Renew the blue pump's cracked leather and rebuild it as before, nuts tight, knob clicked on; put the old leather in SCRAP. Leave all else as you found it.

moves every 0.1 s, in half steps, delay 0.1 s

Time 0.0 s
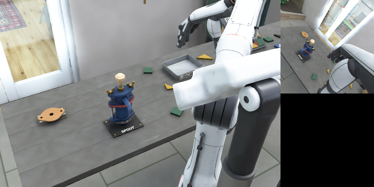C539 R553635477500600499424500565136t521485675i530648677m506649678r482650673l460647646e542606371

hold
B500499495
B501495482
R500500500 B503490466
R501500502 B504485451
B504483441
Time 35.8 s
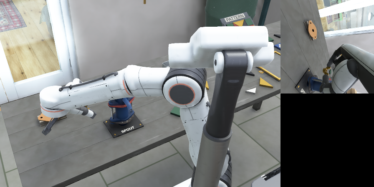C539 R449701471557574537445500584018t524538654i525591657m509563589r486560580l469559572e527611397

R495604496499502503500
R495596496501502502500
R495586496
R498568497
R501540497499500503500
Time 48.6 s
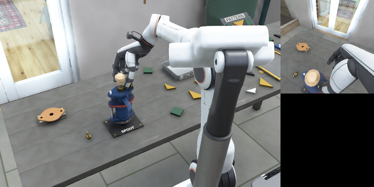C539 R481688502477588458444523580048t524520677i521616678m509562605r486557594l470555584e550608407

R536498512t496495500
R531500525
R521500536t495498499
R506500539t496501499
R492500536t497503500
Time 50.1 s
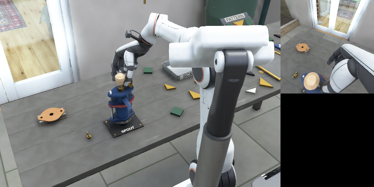C539 R479687503477588458444523579044t523524677i521616678m509562605r486557594l470555584e549609410

R536500496t500492500
R538500511t497492500
R532500524t495494500
R524500534
R509500537t494500499
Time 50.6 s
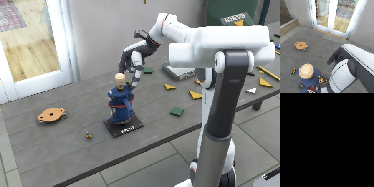C539 R486688505477588458444523580056t525512677i521616678m509562605r486557594l470555584e550608409

R495500537t495503499
R481498526t496505499
R472498516t498507500
R467498500t501507500
R467498486
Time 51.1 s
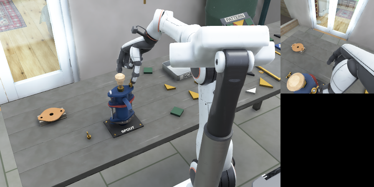C539 R483688513477588458444523579055t517513676i521616678m509562605r486557594l470555584e548611417

R473498472t504505500
R483498466t505504501
R497498462t506501501
R510498463t506498501
R518498472
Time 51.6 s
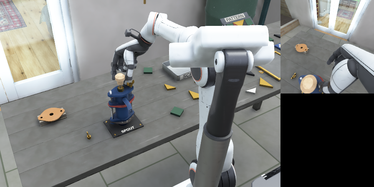C539 R478688505477588458443523579047t521521677i521616678m509562605r486557594l470555584e548610412

R520498487t500497500
R517498496t498497500
hold
R502498499
hold
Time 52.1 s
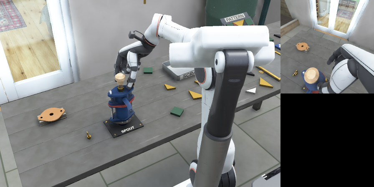C539 R481687503477588458444523580051t522517677i521616678m509562605r486557594l470555584e550608408

hold
Rt498500499
hold
Rt498500500
R500500500
hold
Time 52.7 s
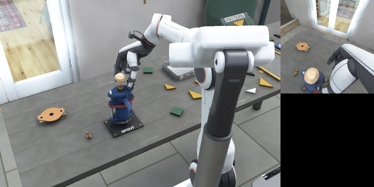C539 R481687503477588458444523580052t521516676i521616678m509562605r486557594l470555584e550608408

Rt499501500
R502498499t499502500
R502492499t499500500i500496499
R502478499t500501500i501490488
R507468496501500502500t501500500i502487481
R516468485509500506500t500504500i500498501r500500499
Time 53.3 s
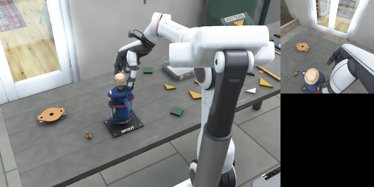C539 R481685503477588458444523580048t521516677i522607670m509562605r486557594l470555584e550608407

R529478474516502511500t501511499i500499505m500500496r500500496l500501497
R533490467521502515500t500503500i501498492m500500501r499500500l500500501
R533500469520502513500t500502496i500498491r500500501l500500501
R527504476516502511500t500505488i500500491r500500502
R518504484512502507500t501509482i500501499
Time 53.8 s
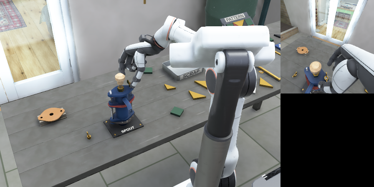C539 R487682498468590471444506582039t522522676i523602661m509562605r486557593l470555584e555606392

Rt501508495i501497497m500500499r500500499l501500499
R502500499t499498500i500499498m499500500r500500501l501500500
Rt500500494
Rt500501496i500500501m500500499r500501500
R502500499500498500500t501501494i500501500m501500500r500501500
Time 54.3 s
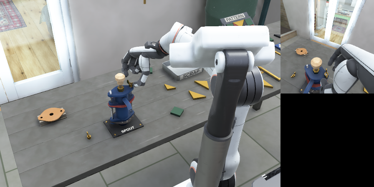C539 R489682496465590476444500583031t522529663i523601658m508562606r486557594l470555584e556606387

R500500500500492500500
R500500500500486500500
R500502500500476500500t500500499m499500500
R500504500500470500500
R499506503500470500500r500499500
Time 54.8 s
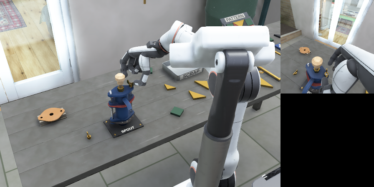C539 R489683496468591473435500576030t523531657i523602658m509562605r486558594l470556584e555606392

R498508501500470500500
R500510500498476501500
R500514500498482501500t501504498i501496498
R500520500t501505498i501495498
R501522497
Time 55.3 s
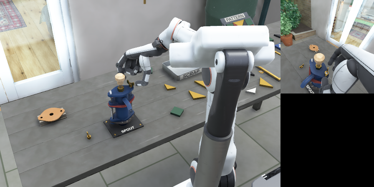C539 R489686496475591466418500558027t523533655i523600657m508562605r486557594l470556584e553607404

R501512497i500495500
R502502499500500500500t500504500i500495500
Rt500505500i500495500
Ri501495500
Rt500498500i501495500
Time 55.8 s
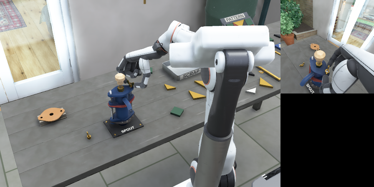C539 R489689496475591465418500558018t524539655i524594657m508562605r486557594l470556584e553607404

Rt500499499i500498499
Rt500503499i500497498m501500496r500501496l500500497
Ri500497498r500500496l501500496
Rt501505499i501495498m500500495r500500496
Rm500500495r500500496l501501496
